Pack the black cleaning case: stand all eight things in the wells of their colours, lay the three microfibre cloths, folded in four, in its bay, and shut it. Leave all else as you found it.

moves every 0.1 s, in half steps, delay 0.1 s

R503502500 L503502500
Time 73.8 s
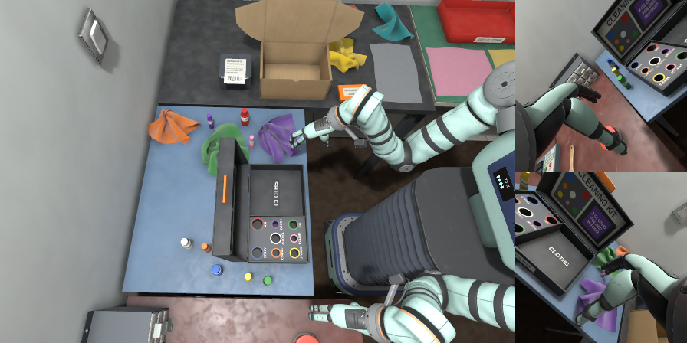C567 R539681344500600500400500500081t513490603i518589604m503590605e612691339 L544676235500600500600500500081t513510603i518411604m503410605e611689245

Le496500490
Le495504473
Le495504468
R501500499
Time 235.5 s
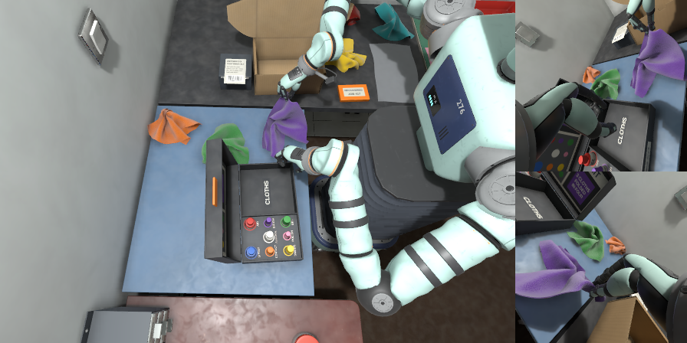C567 R525688391500600500403500476000t511530607i518541605m503541606e572621463 L524676325500600500582500443030t513482604i517440605m504440606e564659245

R491450469e477466484
R491448469
R491448472
R491448472
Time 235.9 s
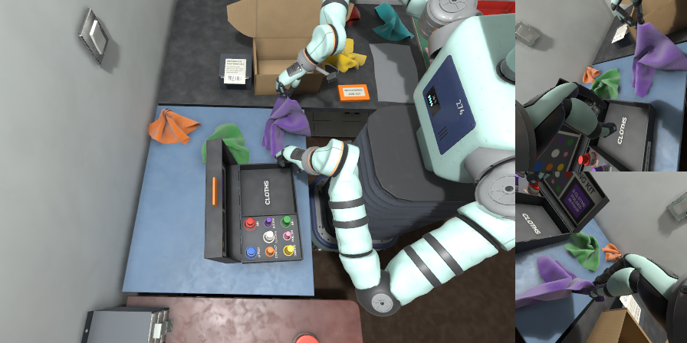C567 R523677385500600500403500476000t511530607i518541605m503541606e568614459 L524676324500600500582500443030t513482604i517440605m504440606e564659245

R492446476
R494442480
R494442483
R495442485
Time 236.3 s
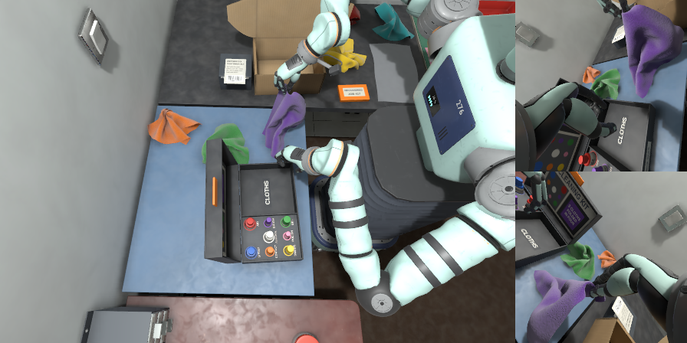C567 R520663379500600500403500476000t511530607i518541605m503541606e565608456 L524676324500600500582500443030t513482604i517440605m504440606e564659245

R495446487
R497452489
R498464490
R498478493
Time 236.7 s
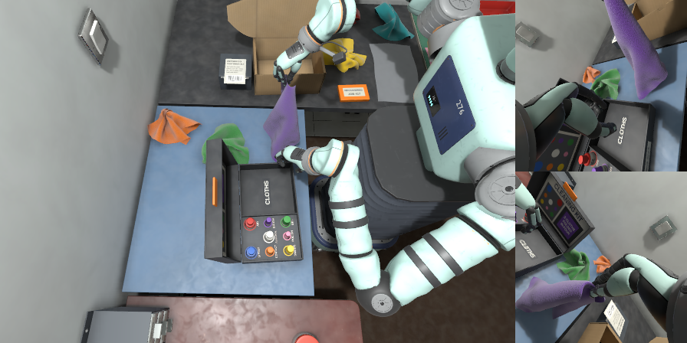C567 R519651376500600500403500476000t511530607i518541605m503541606e564601453 L524676324500600500582500443030t513482604i517440605m504440606e564659245

R500488497
hold
hold
hold
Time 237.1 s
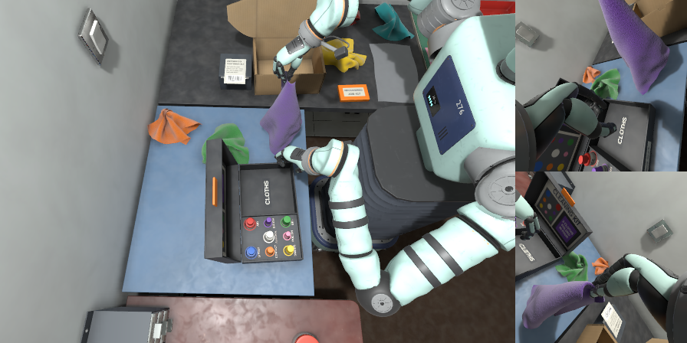C567 R519647375500600500403500476000t511530607i518541605m503541606e564599452 L524676324500600500582500443030t513482604i517440605m504440606e564659245

hold
hold
hold
hold
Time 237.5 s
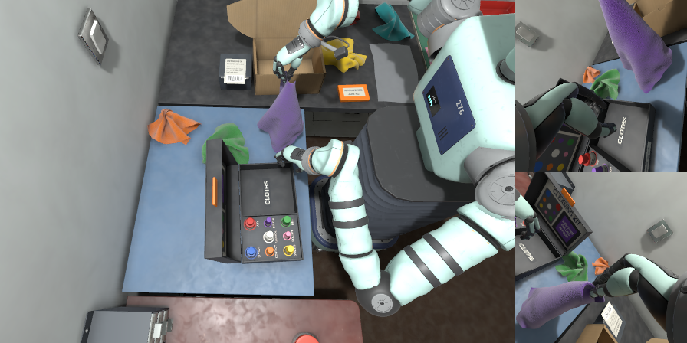C567 R519648375500600500403500476000t511530607i518541605m503541606e564599452 L524676324500600500582500443030t513482604i517440605m504440606e564659245

hold
hold
hold
hold
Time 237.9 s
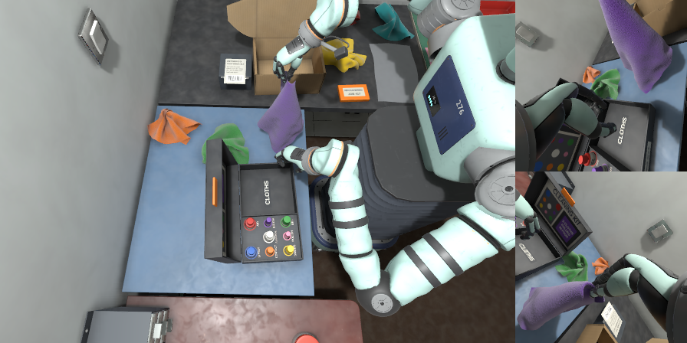C567 R519648375500600500403500476000t511530607i518541605m503541606e564599452 L524676324500600500582500443030t513482604i517440605m504440606e564659245

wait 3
R499498504500498500500
R493494510500494500500
R488488519500492500500
R481482529500488500500
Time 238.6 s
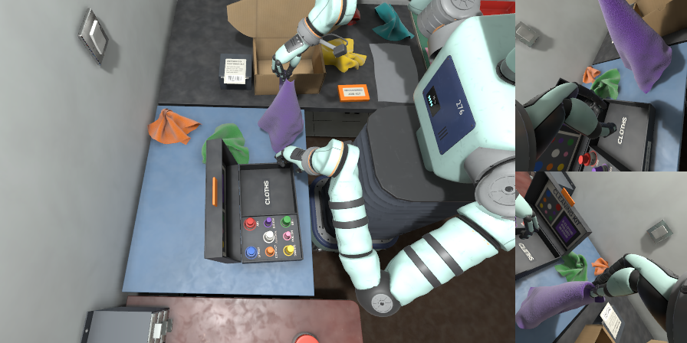C567 R518647376500600500403500475000t511530607i518541605m503541606e565599453 L524676324500600500582500443030t513482604i517440605m504440606e564659245

R473480537499486501500
R468484542499486501500
R466490545500486500500
R463494545500486500500
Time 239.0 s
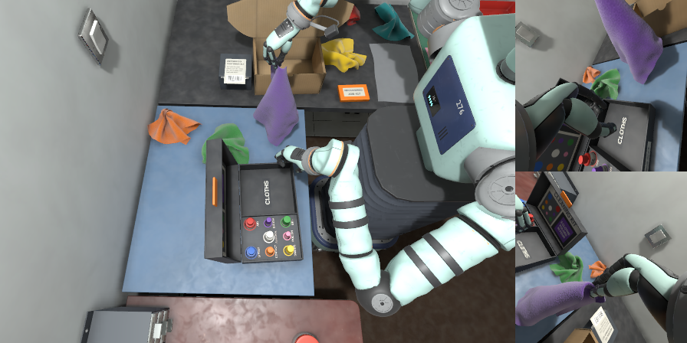C567 R511643384500600500407500464000t511530607i518541605m503541606e570600458 L524676324500600500582500443030t513482604i517440605m504440606e564659245

R461500543500488500500
R460504542501490501500
R460504542501490501500
R460506542500488500500
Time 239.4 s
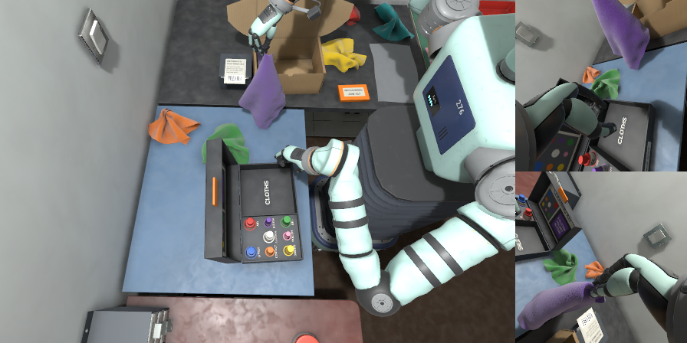C567 R502642394500600500411500455000t511530606i518541605m503541606e572603460 L524676324500600500582500443030t513482604i517440605m504440606e564659245

R460506542500488500500
R461506540500490503500
R468512536500492503500
R478516526501492501500
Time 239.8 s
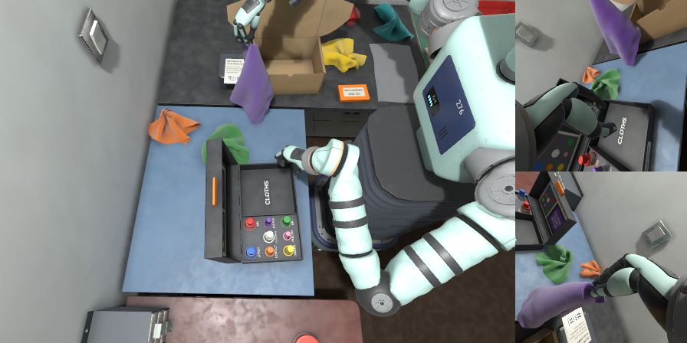C567 R492643404500600500415500448000t511530606i518541605m503541606e571606460 L524676325500600500582500443030t513482604i517440605m504440606e564659245

R490522513
R500530503500498500500
R511534494
R518536487
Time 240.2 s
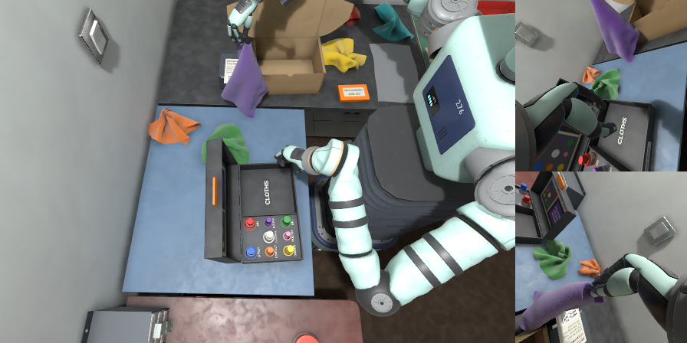C567 R489648408500600500417500444000t511530606i518541605m503541606e570610460 L524676325500600500582500443030t513482604i517440605m504440606e564659245

R522534483
R524530478e501502501
R526530475e501500501
R528528474
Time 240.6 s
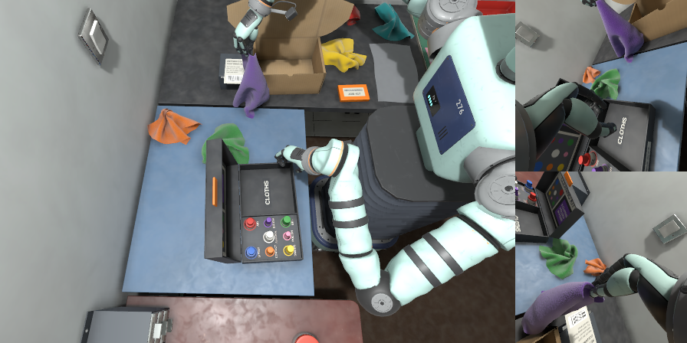C567 R493656404500600500417500444000t511530606i518541605m503541606e571611461 L524676325500600500582500443030t513482604i517440605m504440606e564659245

R528526474
R526526473
R526526473
R528526474
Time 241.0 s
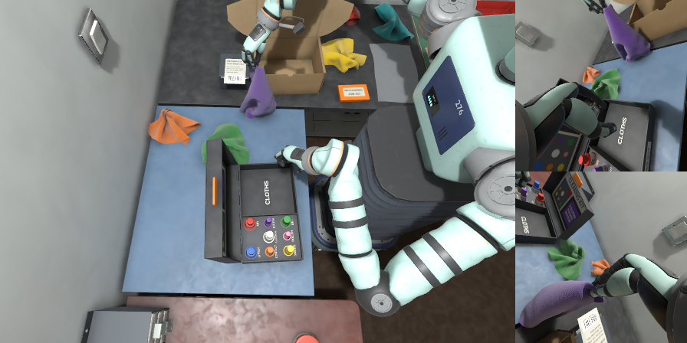C567 R499662399500600500417500444000t511530606i518541605m503541606e572612462 L524676324500600500582500443030t513482604i517440605m504440606e563659245

R529526472
R529526472
R528528474
R525528474
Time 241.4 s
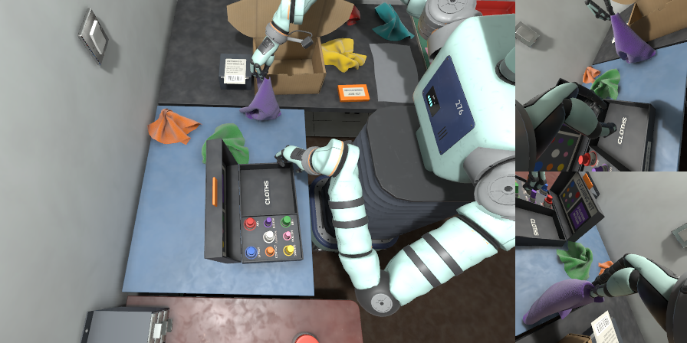C567 R504667394500600500417500444000t511530606i518541605m503541606e571614462 L524676324500600500582500443030t513482604i517440605m504440606e563659245

R525528474
R526530475
R526530475
R526528475
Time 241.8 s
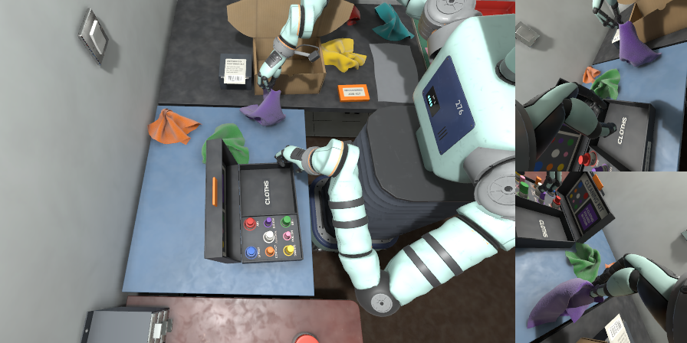C567 R509673388500600500417500444000t511530606i518541605m503541606e570617461 L524676324500600500582500443030t513482604i517440605m504440606e563659245

R526528475
R525530474
R526530475
R526528475
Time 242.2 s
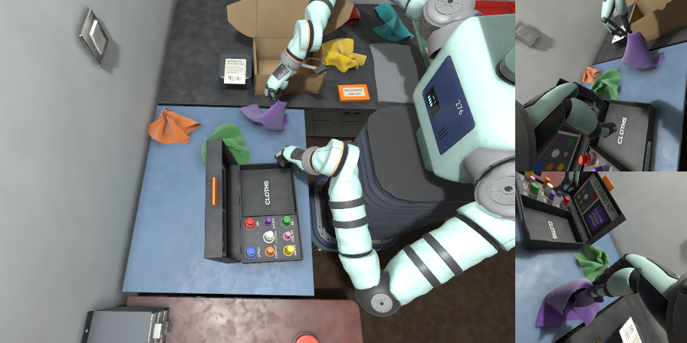C567 R515680382500600500417500444000t511530606i518541605m503541606e568622460 L524676324500600500582500443030t513482604i517440605m504440606e563659245

R525528477
R526530475
R525530474
R525530474
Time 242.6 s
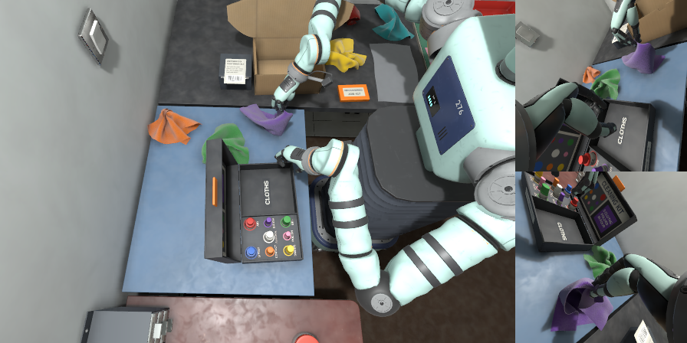C567 R521686377500600500417500444000t511530606i518541605m503541606e566627458 L524676324500600500582500443030t513482604i517440605m504440606e563659245

R526528475
R526528475
R526528475
R528528474
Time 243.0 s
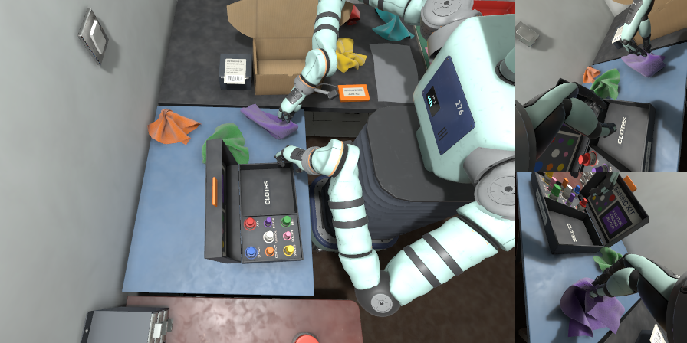C567 R525692372500600500417500444000t511530606i518541605m503541606e564634455 L524676324500600500582500443030t513482604i517440605m504440606e563659245

R528526474
R528528474
R528528474
R526526475
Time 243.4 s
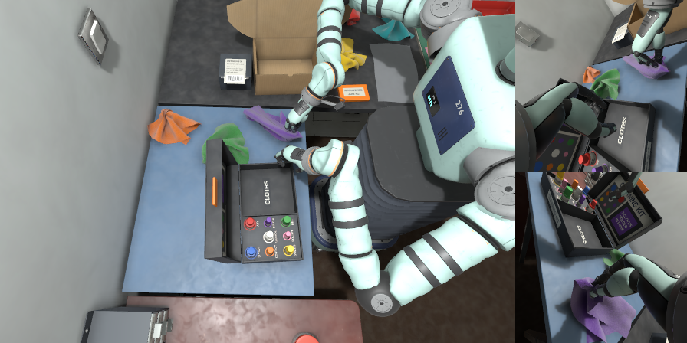C567 R532698366500600500417500444000t511530606i518541605m503541606e563641451 L524676324500600500582500443030t513482604i517440605m504440606e563659245

R526526475
R528526474
R528524474e492524476
R526524475e494522478
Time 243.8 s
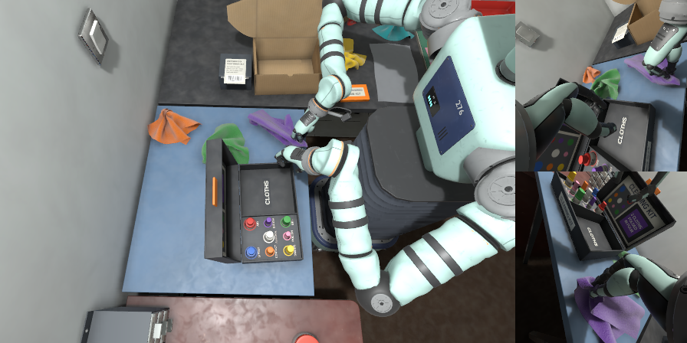C567 R538704360500600500417500444000t511530606i518541605m503541606e562649447 L524676324500600500582500443030t513482604i517440605m504440606e563659245

R526522475
R526518475
R522514477
R519510483
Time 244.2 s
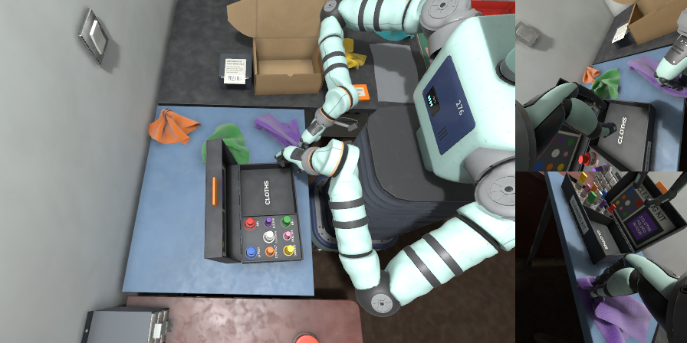C567 R543708355500600500417500444000t511530606i518541605m503541606e561655442 L524676324500600500582500443030t513482604i517440605m504440606e564659245

R514508488
R510506493
hold
hold
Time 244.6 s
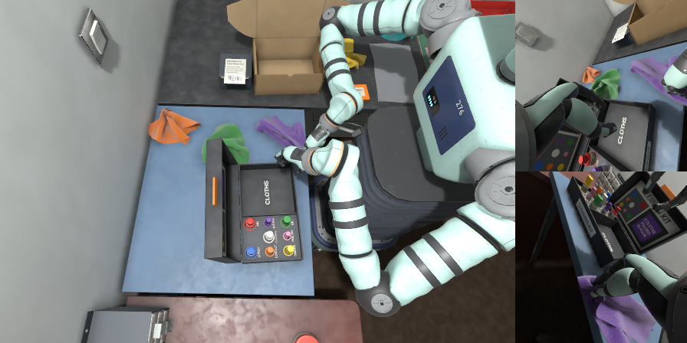C567 R546710352500600500417500444000t511530606i518541605m503541606e562658439 L524676324500600500582500443030t513482604i517440605m504440606e564659245

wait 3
R499502499500502500500
R494504500500508500500
R490506502500514500500
R487506502501520501500
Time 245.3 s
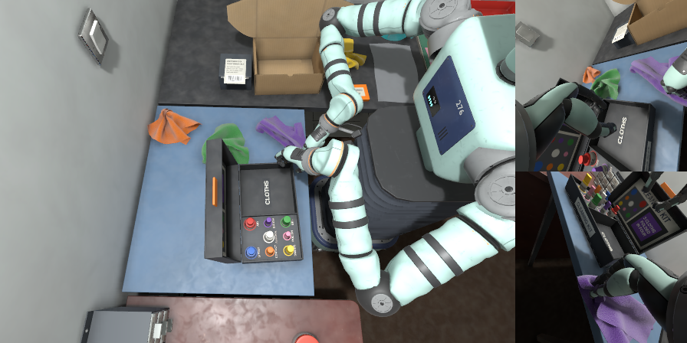C567 R545710352500600500416500446000t511530606i518541605m503541606e562658439 L524676324500600500582500443030t513482604i517440605m504440606e564659245

R484506502501524501500
R483506503500522500500
R489506503500516500500
R494504503499510501500
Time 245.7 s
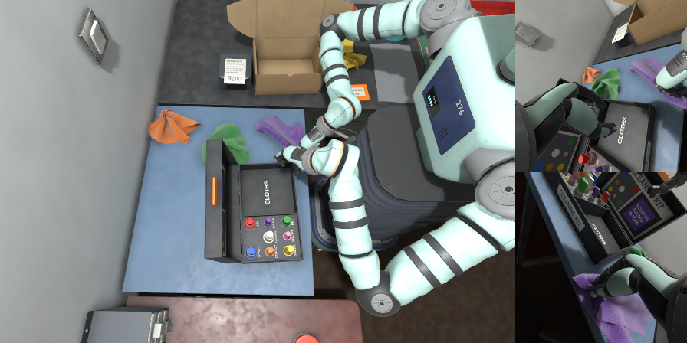C567 R542711352501600500408501461000t511530606i518541605m503541606e562662436 L524676324500600500582500443030t513482604i517440605m504440606e564659245

R499502501499506501500
hold
R501502499
hold
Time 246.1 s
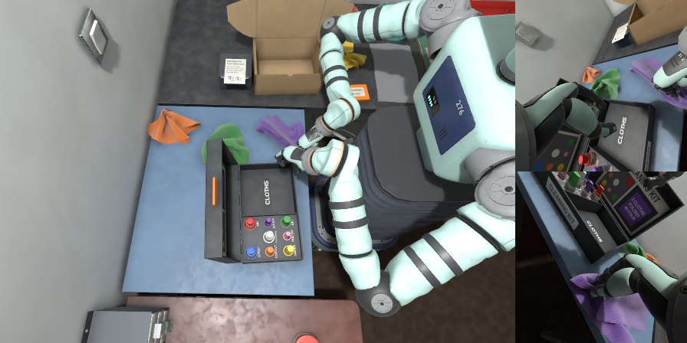C567 R541712352500600500406500466000t511530606i518541605m503541606e563663435 L524676324500600500582500443030t513482604i517440605m504440606e564659245

Rt505536484i498482491m501488494
Rt504524491i499492496m500497497
Rt502501497i500513502m500513500
Rt501484498i500522501m500524499
Rt502481498i500522500m501523500
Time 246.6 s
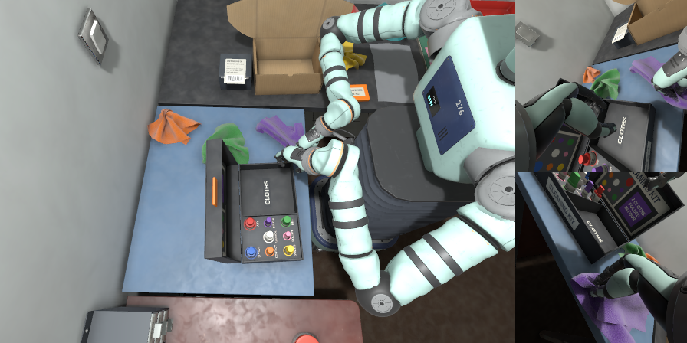C567 R541712352500600500406500466002t512532605i518546606m503547606e563663435 L524676324500600500582500443030t513482604i517440605m504440606e564659245

Ri500518498m501517499
Rt500491500i500509499m500506500
Ri500503500
hold
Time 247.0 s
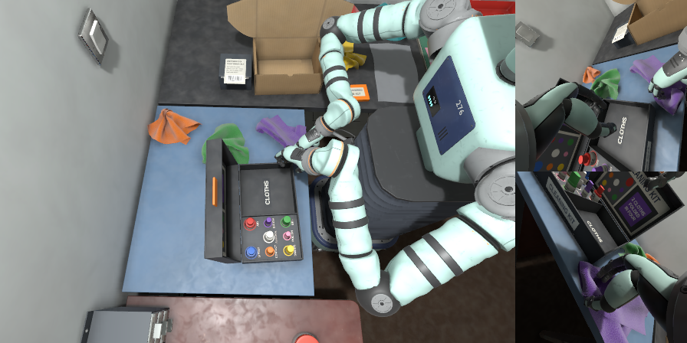C567 R541712352500600500406500466040t513513604i518565605m504566605e563663435 L524676324500600500582500443030t513482604i517440605m504440606e564659245

Rt500501500
hold
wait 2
R501498501
R501492501
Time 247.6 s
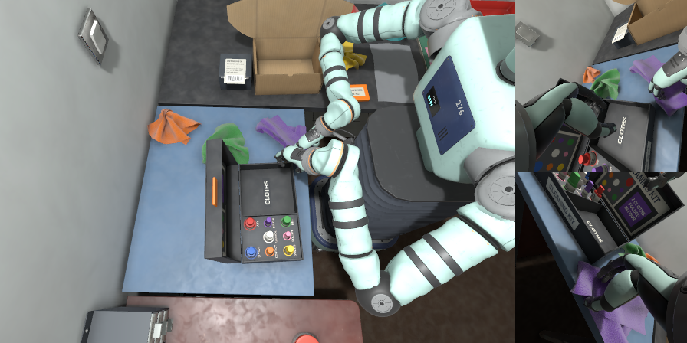C567 R541712352500600500406500466040t513513605i518566606m503566606e563663435 L524676324500600500582500443030t513482604i517440605m504440606e564659245

R501484501501502501500e490486499
R503478503
R503470503500502500500
R502466507500504500500
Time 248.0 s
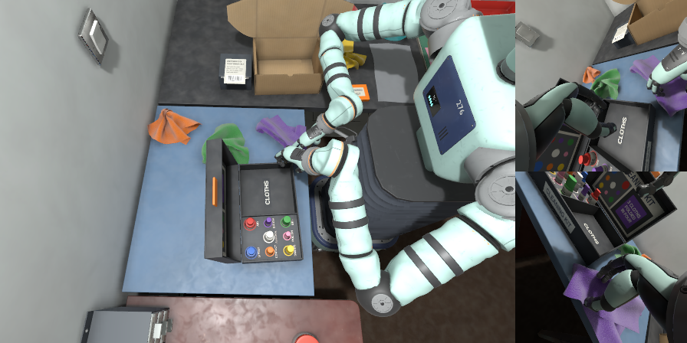C567 R541707353500600500406500467040t513513605i518566606m503566606e562661435 L524676324500600500582500443030t513482604i517440605m504440606e564659245

R501468523500508500500
R500476541500510500500
R499484559500514500500
R499490574501516499500
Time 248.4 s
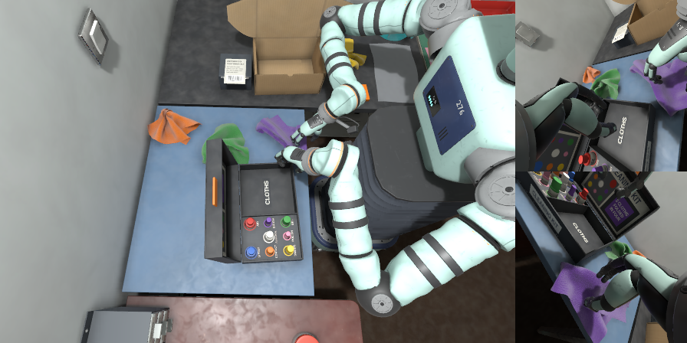C567 R540701359500600500404500473040t513513605i518566606m503566606e562658440 L524676324500600500582500443030t513482604i517440605m504440606e564659245

R498492578501516499500e530462562
R498494578500516500500e534458560
R499494568500516500500
R498494557501512501500
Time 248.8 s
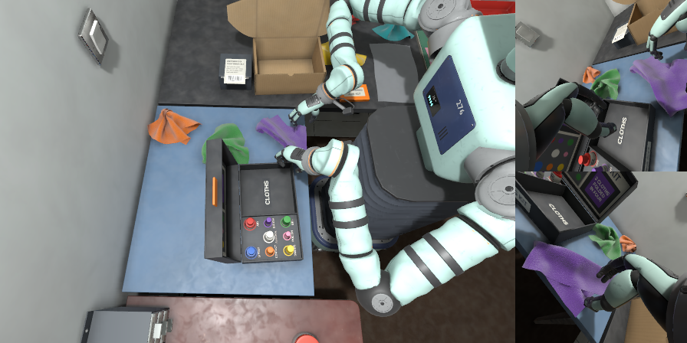C567 R539698376500600499401500485040t513513605i518566606m503566606e569650453 L524676324500600500582500443030t513482604i517440605m504440606e564659245

R499496538501508501500
R499500521500506500500
R500502508
R501502501
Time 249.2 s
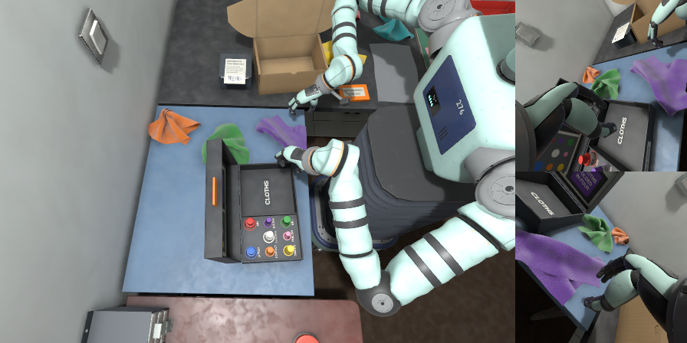C567 R539697384500600499400500491040t513513605i518566606m503566606e575646460 L524676324500600500582500443030t513482604i517440605m504440606e564659245

hold
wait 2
R499504501500496500500t500501500i500499500m500499500
R492508503501492501500t500508499i500495499m500497499
R482512507500484503500t500502500i500497500m500497500
